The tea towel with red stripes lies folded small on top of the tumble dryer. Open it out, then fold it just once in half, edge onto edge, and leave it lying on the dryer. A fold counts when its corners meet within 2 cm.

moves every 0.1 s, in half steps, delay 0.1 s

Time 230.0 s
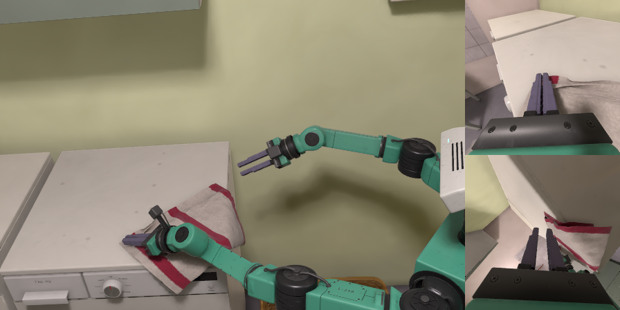C534 R480722557410543505529569434016e605709538 L402735501419537545548501587001e511713430

R476484474582468491500
R473484471583468491500
R470484468583468489500
R469484466581468489500
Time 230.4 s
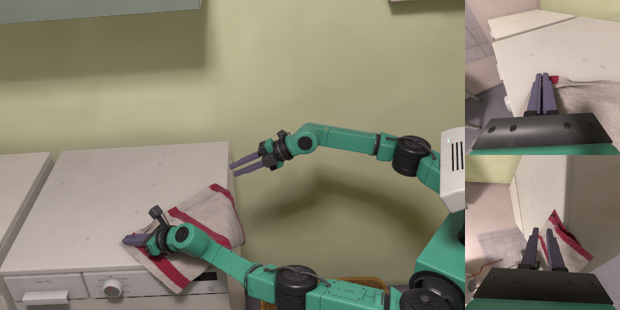C534 R475719551411544510544590494016e600705535 L402735501419537545548501587001e511713430

R469486464580468488500
R469488464578470486500
R471488463573470486500
R473490465571472486500
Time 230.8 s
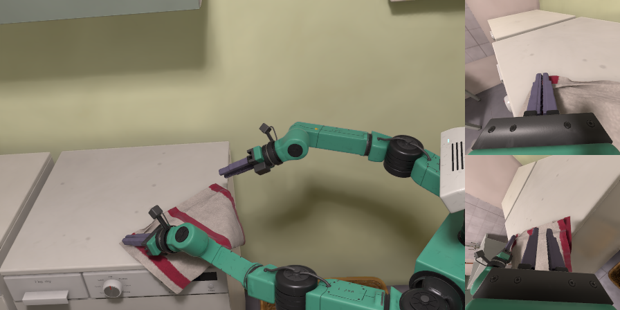C534 R468717544412545515546571553016e592700529 L402735501419537545548501587001e511713430

R474490467567472486500
R476492468561474486500
R480494473555476488500
R486496477551478487500
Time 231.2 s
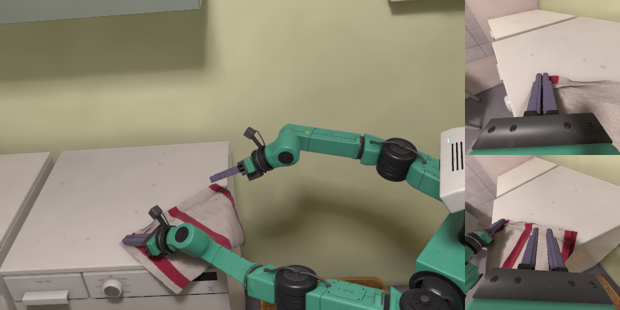C534 R462715537414546520537532587016e586697522 L402735501419537545548501587001e511713430

R490496482545482489500
R494496487537484490500
R500498494521490495500
hold
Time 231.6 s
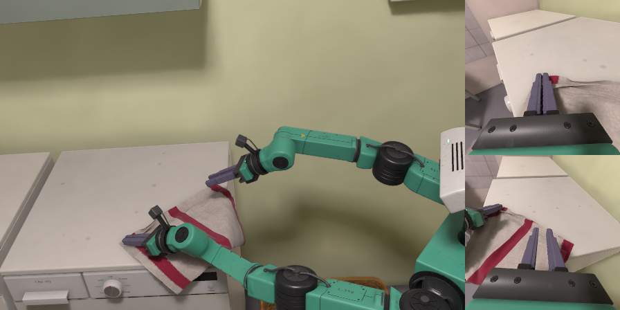C534 R459715534415547522526501597016e582696517 L402735501419537545549501587001e511713430

hold
hold
hold
hold
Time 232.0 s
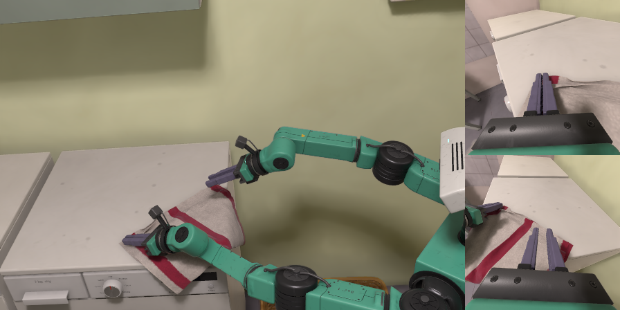C534 R459715534414546523526500597016e582696517 L402735501419537545549501587001e511713430

hold
R504498501
hold
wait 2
R507514521501508504504
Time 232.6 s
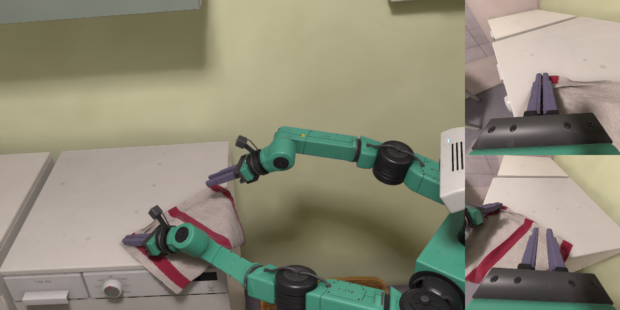C534 R459715534414546523526500597016e582696517 L402735501419537545548501587001e511713430

R510530543502514506500
R514542559503516509500
R514546565504518511500
R512546559505518509500
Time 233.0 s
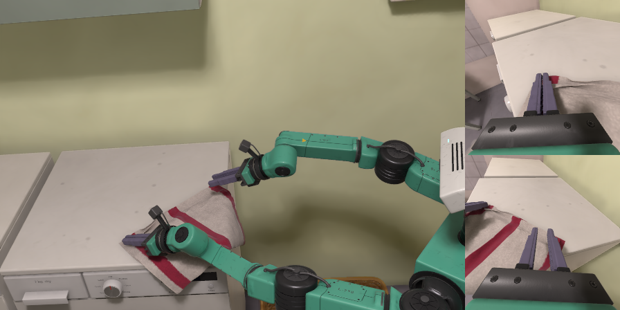C534 R461722544415541532535500594020e584698520 L402735501419537545549501587001e511713430

R508546550504514505500
R505542534
R503538522
R502530512
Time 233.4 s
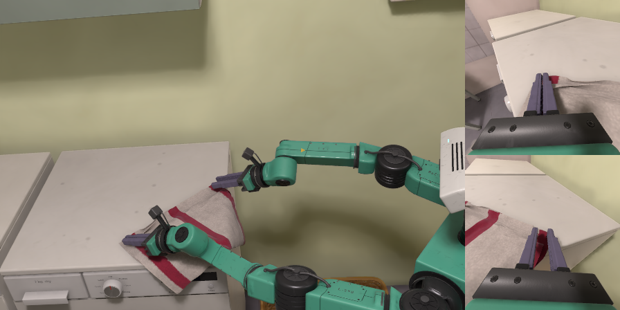C534 R462731554416538539542500591020e584702520 L402735501419537545549501587001e511713430

R503522503
R504510499
hold
R504500499
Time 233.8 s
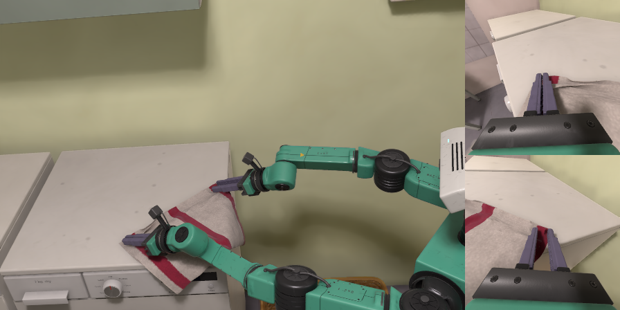C534 R461735555416538539542500591020e583705520 L402735501419537545548501587001e511713430

hold
hold
R503500497499500503490
R503500497499500503490
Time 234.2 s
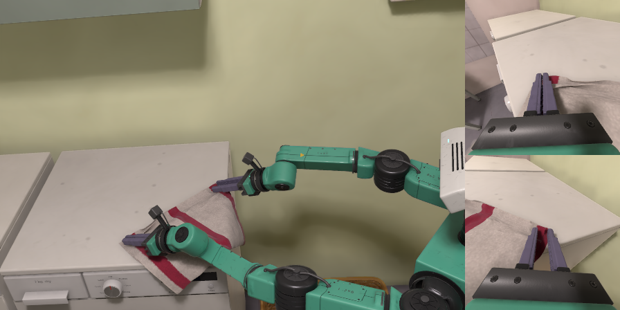C534 R461735555416538539542500591020e583705520 L402735501419537545548501587001e511713430

R504500499500500500490
R504500501500502500495
R507498502500500500495
R510496505500500500500
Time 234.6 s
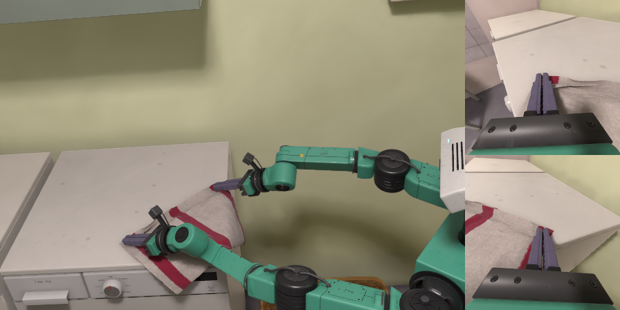C534 R461735555416537539543501590002e583705520 L402735501419537545548501587001e511713430

R511494507
R511494507
R508496504
hold
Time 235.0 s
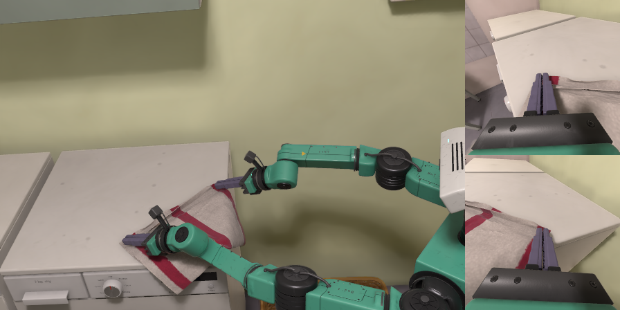C534 R463735556416537539542501591002e584704522 L402735501419537545549501587001e511713430

hold
hold
R504500501 L505496496501500497512
R504502501501500497500
R504502501 L503496497
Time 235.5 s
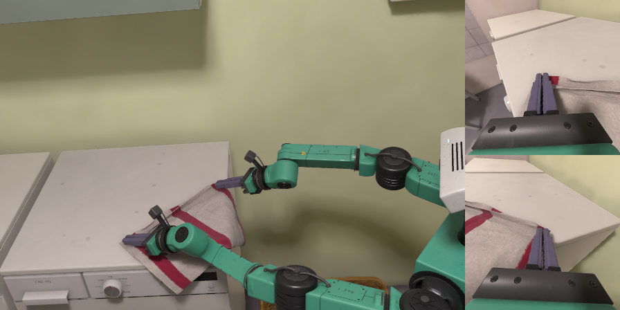C534 R463735556416537539542501591002e584704522 L402735501419538545549500587001e511713430

R505502496 L505494496
R505500496 L509480495
L511468490
L521462482497500497500
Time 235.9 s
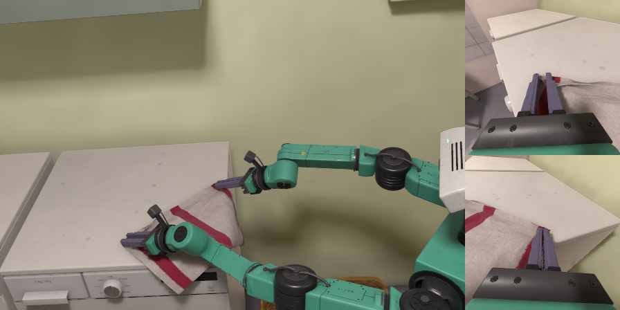C534 R463735557416538539542500591002e584705522 L402733501419538545549500587013e510712429

L530462471495500491500e485456442
Re496500495 L537462464494500487500e489456443
L535468461494500487500
L533472466494502487500
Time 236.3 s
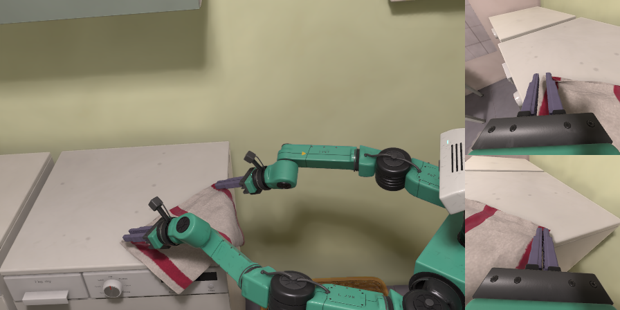C534 R463735557416538539542500591002e584704521 L407726496421543544548500588013e507704417

L528476471494500489500
L520486485
hold
hold
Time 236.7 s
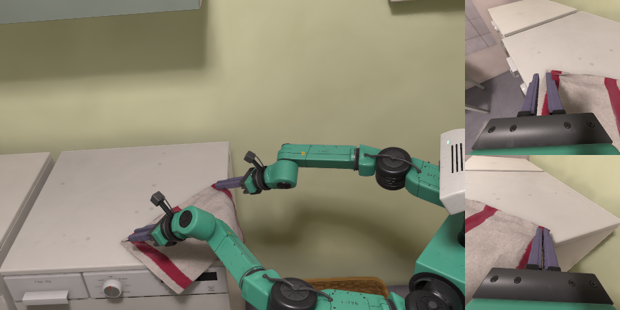C534 R463735556416538539542500591002e584704521 L412721490424550542548500588013e507700409

hold
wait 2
L502496499
L501496502
hold
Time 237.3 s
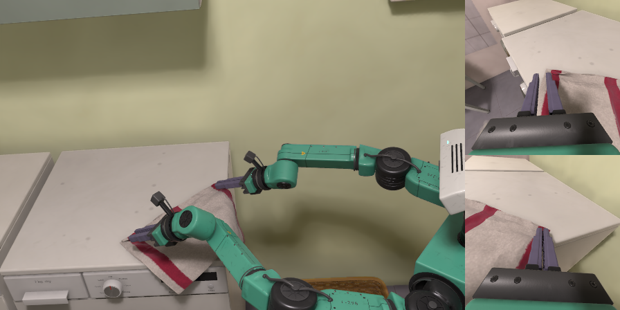C534 R463735557416538539542500591002e584704521 L412721490424550542548500588013e507700409

hold
hold
L505524515501504504500
L506548530503506508500
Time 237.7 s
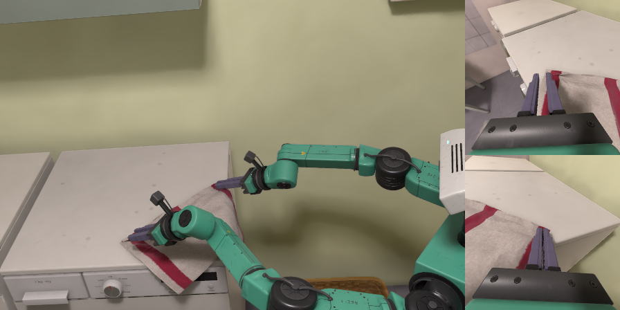C534 R463735557416538539542500591002e584704521 L412721490424550542548500588013e507700410

L505556534504504507500
L506548530504504507500
L505538520
L505530509
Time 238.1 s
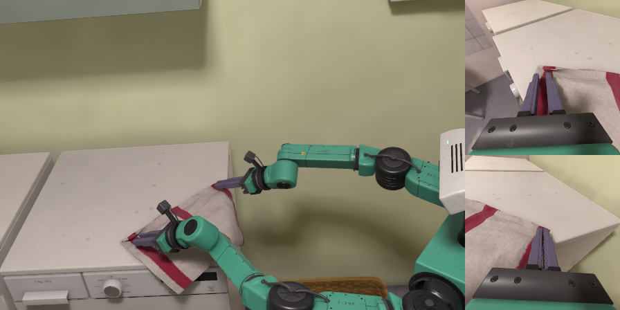C534 R463735557416538539542500591002e584704521 L412732497423545546551500586013e506706412

L508516499
L511504490
L516502486
L516500484500500500500
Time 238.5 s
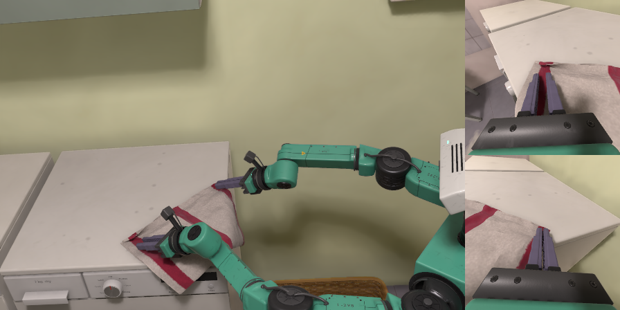C534 R463735557416538539542500591002e584704521 L413735497423544546552500586013e506708411

L516500484
L513500487
L506496494
L496492501
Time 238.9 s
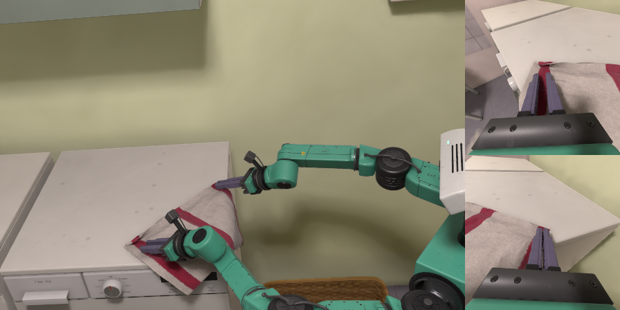C534 R463735556416538539542500591002e584704521 L416735494423544547552500586013e506708406

L486492509501500502500
L481494513502500506500
L479498513504500507500
L477498514504500507500
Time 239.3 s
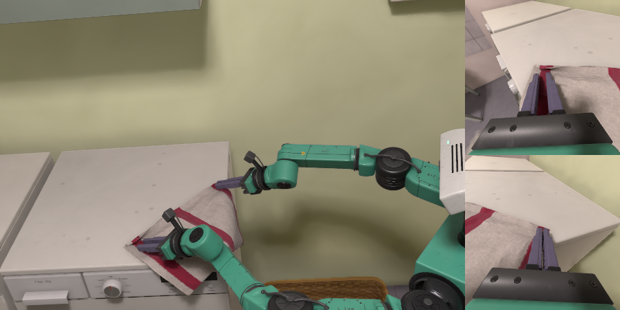C534 R463735557416538539542500591002e584704521 L413735495423543547552500586013e506709409

L477498514504500507500
L478500516502500506500
L478500516501500504500
L477500514501500504500
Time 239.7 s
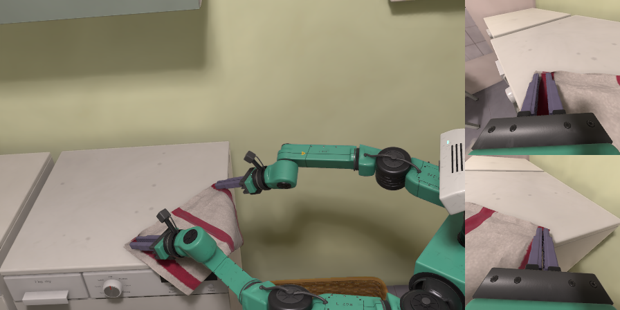C534 R463735557416538539542500591002e584704521 L408735499421538548552500586013e507711416

L479500513
L485496511
L497480503
L508464491
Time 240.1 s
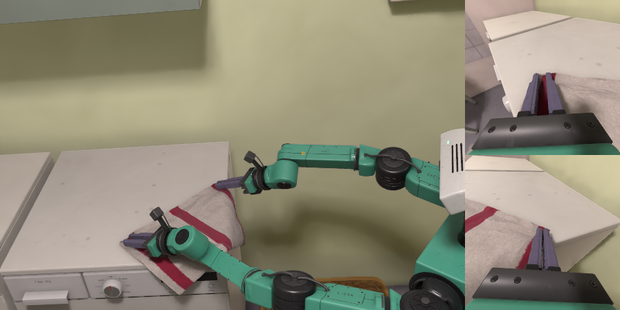C534 R463735556416538539542500591002e584704521 L403735502420537548552500585013e510713428

L521458474498500494500
L531460462494500489500
L536464456492500488500e491452436
L538466456491500486500e496458444
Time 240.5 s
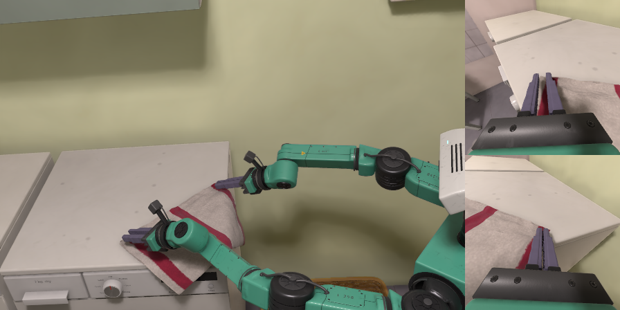C534 R463735557416538539542500591002e584704521 L405728498422540547552500586013e507707418

L535470459492500488500e498470456
L529476467494500489500e502478468
L519488481496500493500
hold
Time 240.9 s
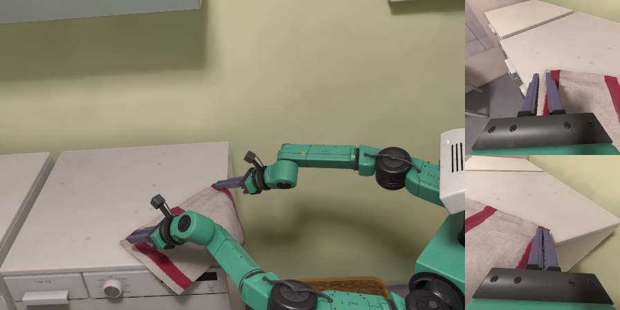C534 R463735556416538539542500591002e584704521 L412722489425549545552500586013e507699407

L504498501
hold
L508498504500500500540
L529502516499504498540
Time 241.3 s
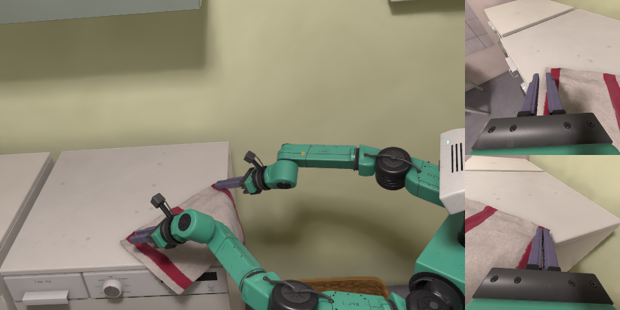C534 R463735556416538539542500591002e584704521 L413721489426550545552500586013e507699406

L553506533496508495540
L575508546496510493540
L586512555495510491528
L589514556495512491500
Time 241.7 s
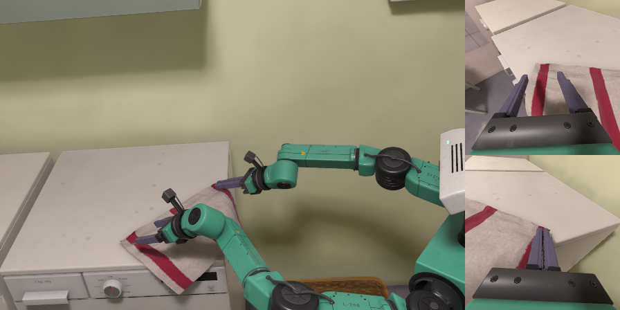C534 R463735557416538539542500591002e584704521 L422723495430553547556500583062e507698405

L588514555495512491500
L581520551495510491500
L568526545496510493500e501494523
L550534536496508495500
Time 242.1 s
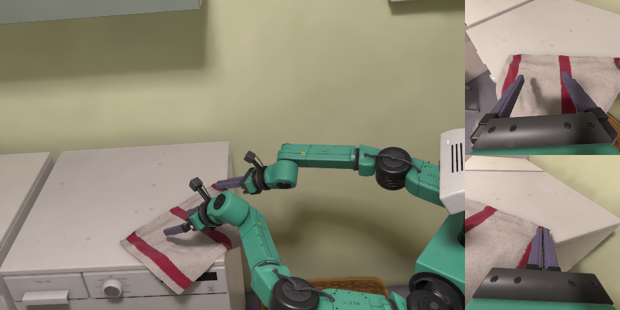C534 R463735556416538539542500591002e584704521 L440726506437559550562500579080e507697408

L536536524497506499500
L521534512
L510526505500502500500
L505514503
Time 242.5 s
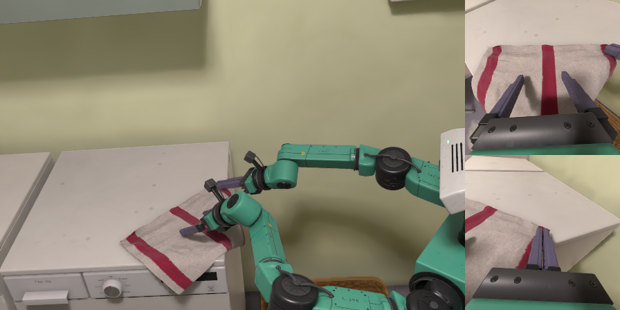C534 R463735557416538539542500591002e584704521 L448734512440561551565500576080e507698410

L503504501
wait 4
L500500500
hold
hold
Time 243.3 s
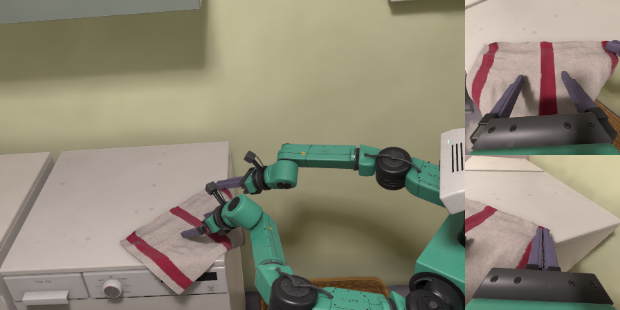C534 R463735557416538539542500591002e584704521 L448736512440561552566500576080e507699410

hold
R504498499501500502512
hold
hold
R504494499
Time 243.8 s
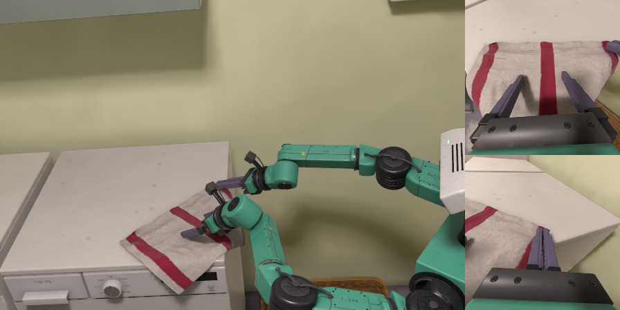C534 R463735557416537539542500591002e584704521 L448736512440561552566500575080e507699410

R505480496
R508464493
R512454479497498497500
R516452465496494493500
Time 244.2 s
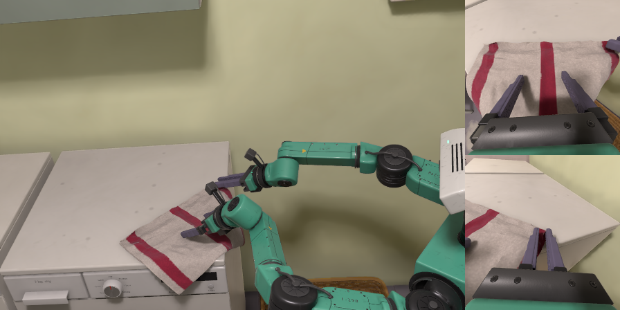C534 R463731556416537539542500591014e585702522 L448736512440561552566500576080e507699410

R519452456497492491500
R520456453497494491500 L502500499
R517460456497494491500
R515466463496494493500
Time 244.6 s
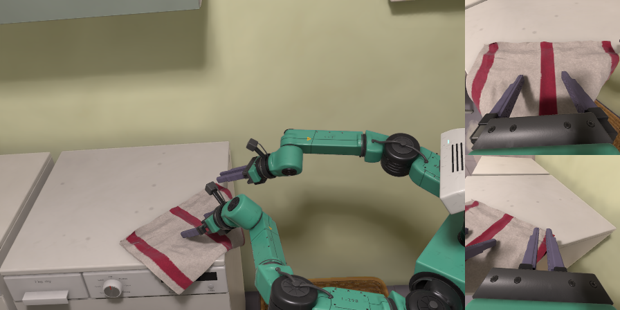C534 R466722548417543535538500592014e589694524 L448736512440561552566500576080e507699410

R509480478
R506494492499498498500
hold
hold
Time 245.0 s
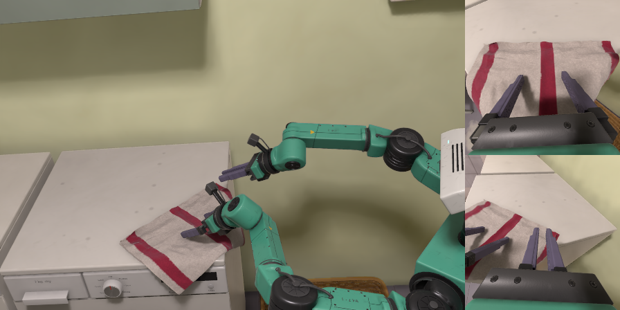C534 R468717543417546532536500593014e590691524 L448736512440561552566500576080e507699410

hold
hold
R500498500
hold
hold
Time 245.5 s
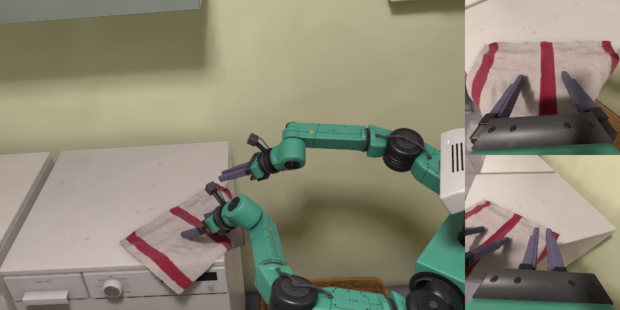C534 R468717543417547532536500593014e590692524 L448736512440561552566500576080e507699410

hold
L490500508503500501500
L480500515504500505500
L474500522507500508500
L469500525507500508500
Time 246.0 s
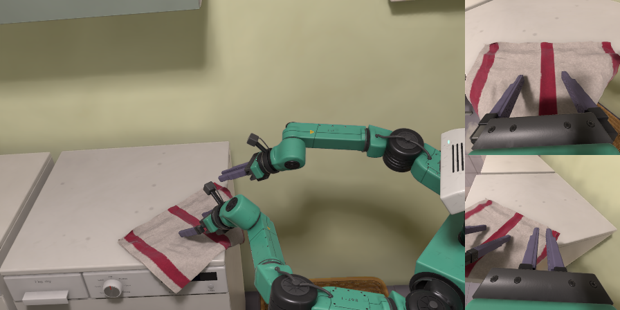C534 R468717543417547532536500593014e590692524 L446736514439560553566500576080e507700412

L467502526507500508500
L467502526508500510500
L469502525508500510500
L467502526508500510500
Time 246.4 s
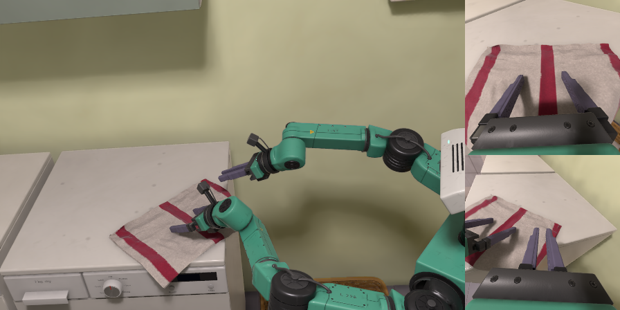C534 R468717543417547532536500593014e590692524 L439736519436553556565500576080e507703417

L467502526507500508500
L469502525507500508500
L468502524508500510500
L468504524508500510500
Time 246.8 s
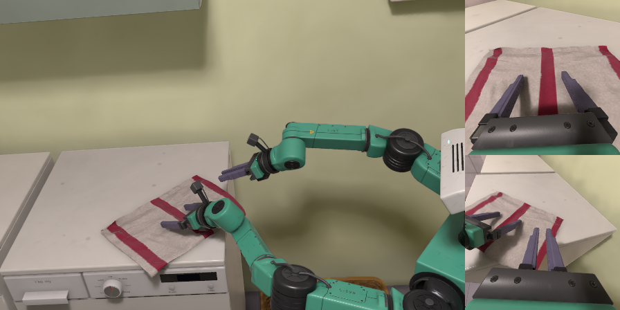C534 R468717543417547532536500593014e590692524 L432736525433546558565500576080e509707425

L470504523507500508500
L477504518506500506500
L489504510
L497504503
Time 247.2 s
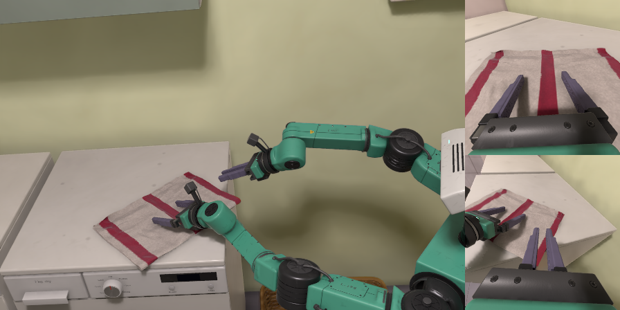C534 R468717543417547532536500593014e590692524 L426735529430538561566500576080e513711434

hold
hold
L511490490497500499500
L521478480497500497500
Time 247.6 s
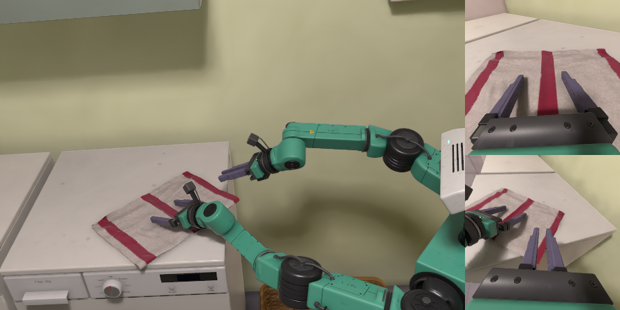C534 R468717543417547532536500593014e590692524 L425735530430538561565500576080e513712435

L535476467494500494500
L547486459492502490500
L549498458492502490500
L541510465494500494500e491484455
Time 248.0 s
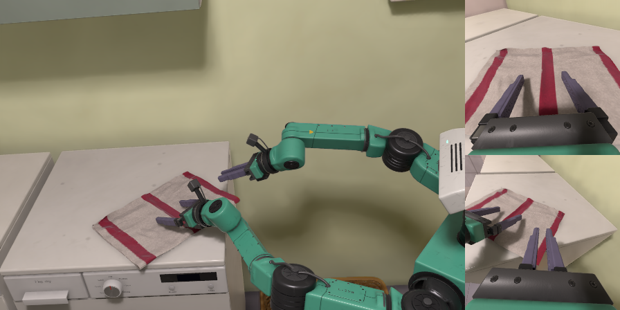C534 R468717543417547532536500593014e590692524 L431732524432543559566500575080e509706423

L526520478
L510522492
L493514504
L482506515503500501500
